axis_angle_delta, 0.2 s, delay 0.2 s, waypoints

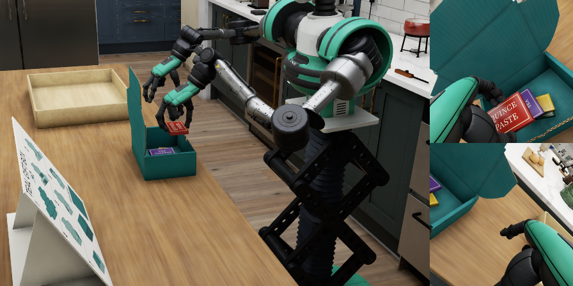R 459 -256 982, 0 -1 -100, 99 16 0, 96, tips 15 -12 123, 23 103 125, 6 106 125, -10 40 66, -21 39 60. L 485 12 981, 0 0 -100, -100 2 0, 49, tips 15 -15 124, 23 -79 125, 6 -79 125, -10 -42 56, -22 -41 51. Base. Camera 844 1466 1552, -29 -88 -39, -95 30 2

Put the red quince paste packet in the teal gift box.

right position: 0.0 0.0 0.0; rotation: 0.49 -0.43 -0.76 0.3; thumb: 0.0 0.0 0.0; index: 0.0 0.3 -0.1; middle: 0.0 0.0 0.0; ring: 0.0 -0.1 -0.1; little: 0.0 0.0 0.0
left position: 3.4 -2.2 -6.8; rotation: -0.24 -0.94 0.25 0.2; gripper: 3.4; thumb: 0.3 -3.5 -0.9; index: -0.1 1.8 -0.3; middle: 0.0 1.7 -0.5; ring: 0.0 0.0 0.1; little: 0.1 0.1 0.1
base: 0.0 0.0 0.0
